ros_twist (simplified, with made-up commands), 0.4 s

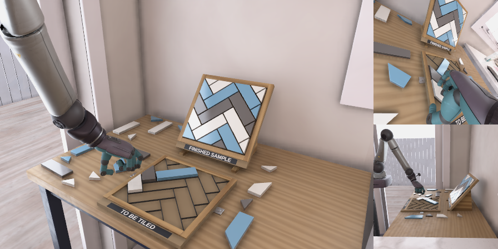R 452 -174 45, 0 -1 -100, 69 -72 0, 30, tips 16 16 107, 16 78 108, 6 44 74, -10 40 66, -22 39 59. Base. Camera -106 -632 501, 84 38 -40, 41 -91 0

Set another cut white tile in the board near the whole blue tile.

twist: {linear: {x: -0.008, y: 0.189, z: -0.022}, angular: {x: 0.01, y: 0.00, z: 0.64}}
gripper: {position: 0.030}
thumb: {thumb_x: 0.000, thumb_y: 0.000, thumb_z: 0.000}
index: {index_x: 0.000, index_y: 0.000, index_z: 0.000}
middle: {middle_x: 0.000, middle_y: 0.000, middle_z: 0.000}
ring: {ring_x: 0.000, ring_y: 0.000, ring_z: 0.000}
little: {little_x: 0.000, little_y: 0.000, little_z: 0.000}
cmd_vel: {linear: {x: 0.000, y: 0.000}, angular: {z: 0.000}}
